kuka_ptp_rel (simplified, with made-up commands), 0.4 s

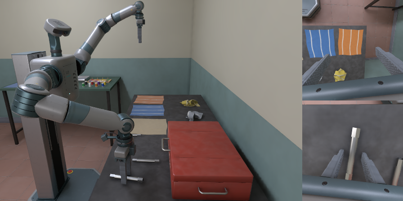R joints 101 69 -123 98 -89 67 -143, 540 -513 16, -1 0 -100, 16 99 0, 50. L joints 157 45 -138 68 -66 115 -166, 518 546 569, -3 21 -98, -14 97 21, 128. Torso joints 659. Base. Camera 685 -1274 625, -4 95 -31, 100 4 -1

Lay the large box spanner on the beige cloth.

R: PTP_REL {A1 0.04, A2 -0.06, A3 0.07, A4 -0.12, A5 0.24, A6 0.19, A7 -0.15}
R: GRIP(10.0)
